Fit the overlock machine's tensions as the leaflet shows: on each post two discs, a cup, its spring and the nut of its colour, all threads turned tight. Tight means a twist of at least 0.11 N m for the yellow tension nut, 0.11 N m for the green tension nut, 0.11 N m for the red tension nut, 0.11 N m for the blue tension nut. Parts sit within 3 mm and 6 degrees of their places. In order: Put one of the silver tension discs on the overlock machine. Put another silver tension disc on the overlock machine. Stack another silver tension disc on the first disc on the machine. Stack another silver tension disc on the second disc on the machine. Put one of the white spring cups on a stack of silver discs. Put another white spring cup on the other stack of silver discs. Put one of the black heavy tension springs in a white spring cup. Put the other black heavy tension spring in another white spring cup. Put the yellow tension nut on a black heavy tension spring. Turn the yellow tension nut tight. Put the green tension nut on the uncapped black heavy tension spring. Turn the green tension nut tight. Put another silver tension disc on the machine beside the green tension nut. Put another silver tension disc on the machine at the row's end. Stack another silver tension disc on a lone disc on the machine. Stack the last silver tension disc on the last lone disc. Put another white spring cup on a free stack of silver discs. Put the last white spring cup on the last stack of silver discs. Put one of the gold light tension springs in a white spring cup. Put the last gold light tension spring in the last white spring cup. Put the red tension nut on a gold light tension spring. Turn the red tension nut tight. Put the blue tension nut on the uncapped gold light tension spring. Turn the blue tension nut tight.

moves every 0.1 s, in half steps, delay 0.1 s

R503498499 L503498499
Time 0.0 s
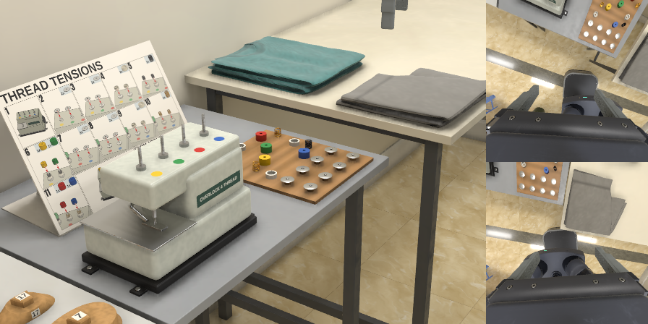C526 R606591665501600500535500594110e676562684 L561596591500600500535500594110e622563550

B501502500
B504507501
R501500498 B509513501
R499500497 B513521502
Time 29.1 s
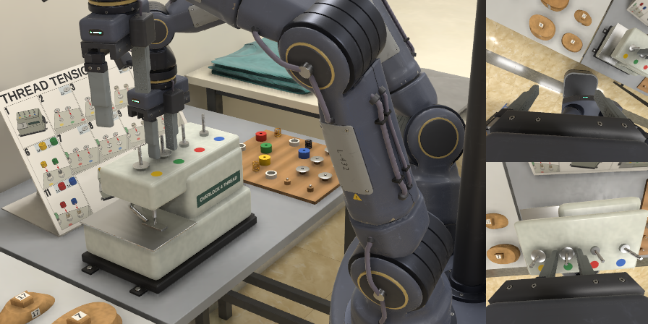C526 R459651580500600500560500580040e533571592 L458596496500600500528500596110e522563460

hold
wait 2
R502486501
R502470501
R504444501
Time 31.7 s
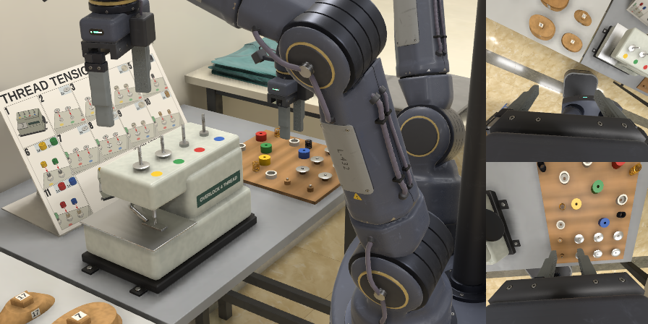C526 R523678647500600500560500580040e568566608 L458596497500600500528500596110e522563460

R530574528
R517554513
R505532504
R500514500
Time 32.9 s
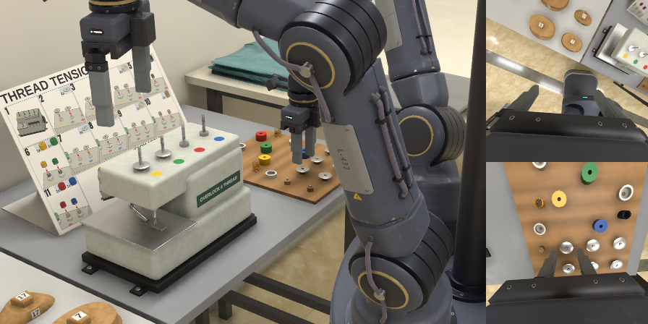C526 R526689650500600500560500580040e561570614 L458596497500600500528500596110e522563460

R501498498
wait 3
R498504499
R498512499
R498522499
R501528498
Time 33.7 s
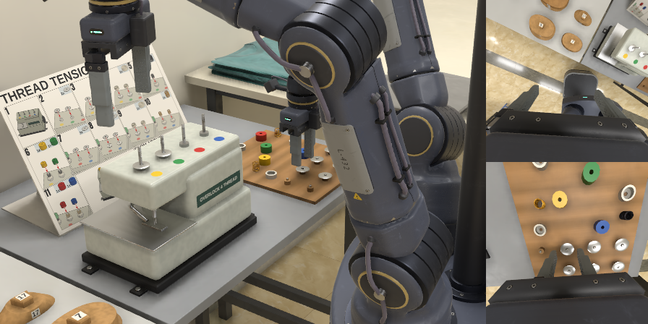C526 R525693650500600500560500580040e559571615 L458596497500600500528500596110e522563460

R501524498
R501516498
R503506499
hold
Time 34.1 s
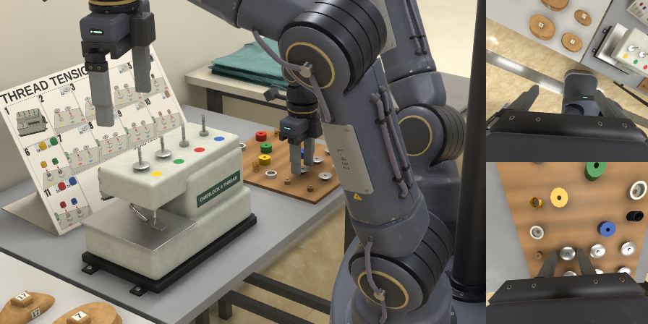C526 R525696649500600500560500580040e557573617 L458596497500600500528500596110e522563460

hold
R500498500500500500481
hold
hold
hold
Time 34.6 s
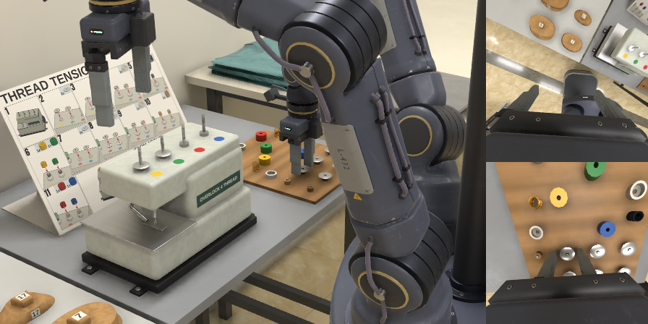C526 R525696650500600500560500580039e557573617 L458596497500600500528500596110e522563460

hold
hold
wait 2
R503488499
R501472496
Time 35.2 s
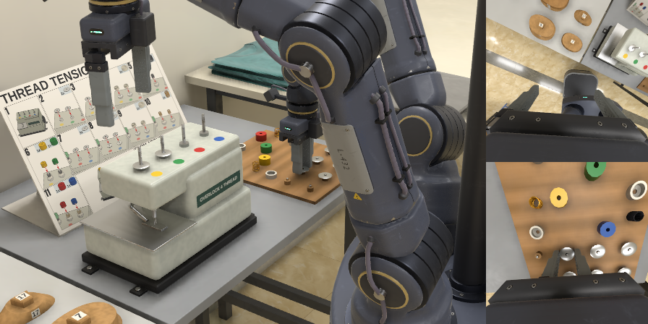C526 R525695650500600500560500580029e557573617 L458596497500600500528500596110e522563460

R497446490
R492426482
R482416463
R470416444
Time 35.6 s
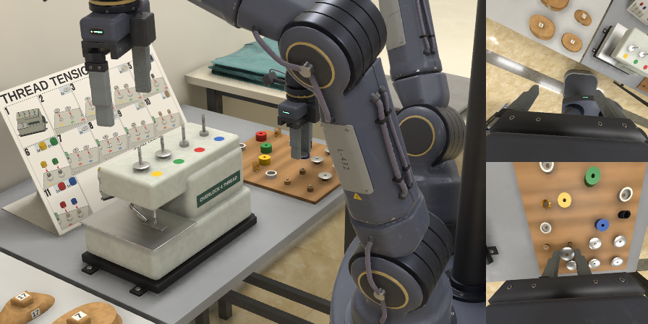C526 R523681646500600500560500580029e566567610 L458595497500600500528500596110e522563460

R465418434
R463418429
R463418429
R461420428
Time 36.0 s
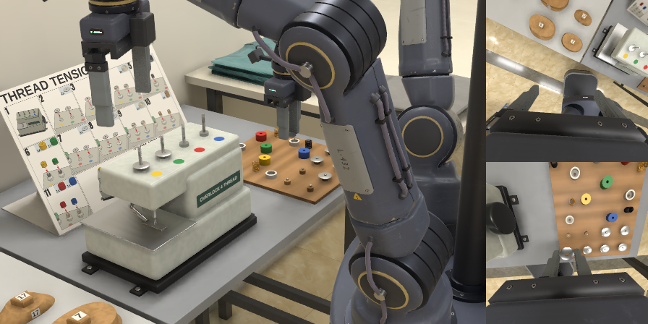C526 R515664631500600500560500580029e575564603 L458596497500600500528500596110e522563460

R460424430
R456426428
R451432426
R445436424
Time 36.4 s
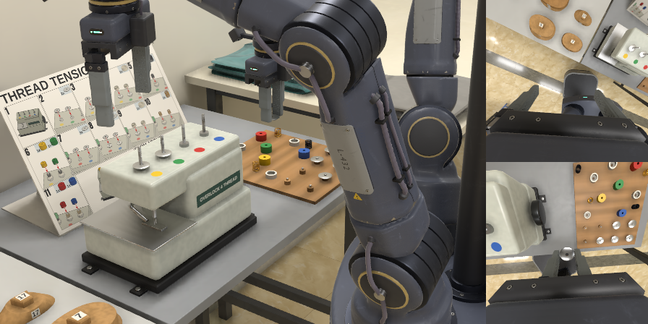C526 R504647615500600500560500580029e578563601 L458596497500600500528500596110e522563460

R439446424
R432454424
R426464424
R420470421
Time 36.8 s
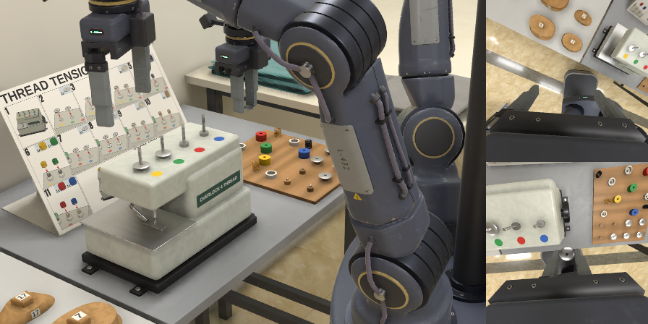C526 R491639601500600500560500580029e568563601 L458596497500600500528500596110e522563460

R419482425
R416488428
R415494430
R413498429
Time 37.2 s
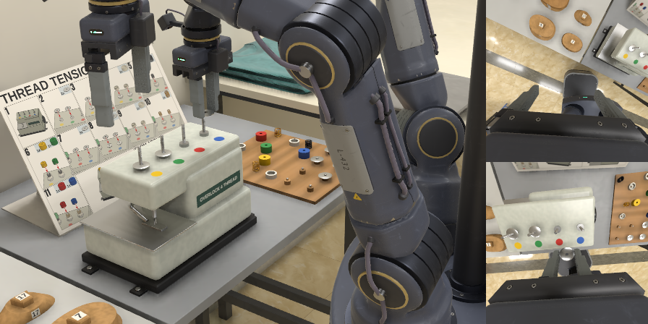C526 R471636584501600500560499580029e550565597 L458596497500600500528500596110e522563460

R412500431
R414500434
R426502441
R439506452
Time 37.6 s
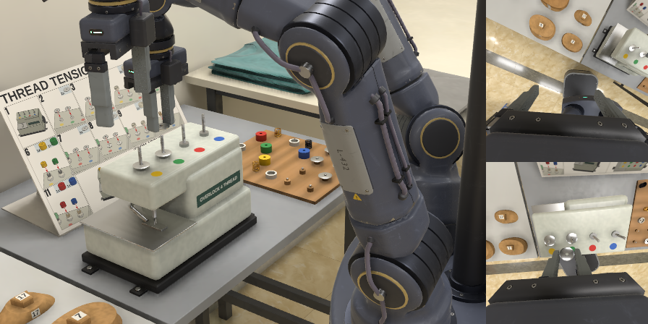C526 R454637571501600500560499580029e532572589 L458596496500600500528500596110e522563460

R464512472
R485516488
R497512497
R500506500
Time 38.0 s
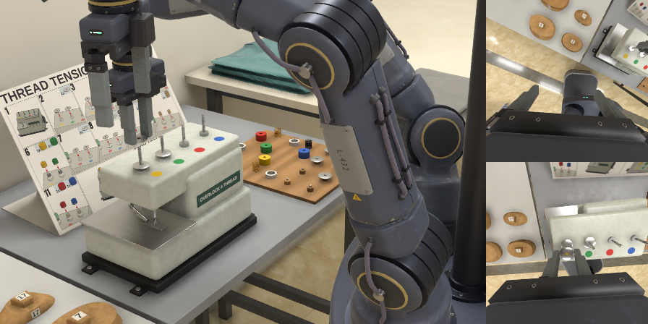C526 R450639568500600500559500580029e526574586 L458596496500600500528500596110e522563460

R500502500
hold
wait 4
R503498503
hold
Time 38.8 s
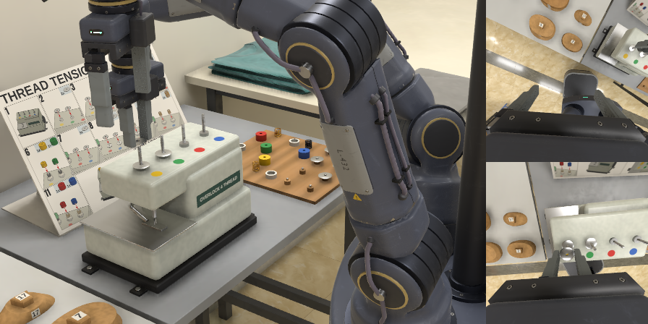C526 R450640568500600500559500580029e526575586 L458596496500600500528500596110e522563460

hold
hold
hold
R504502500
R504504500
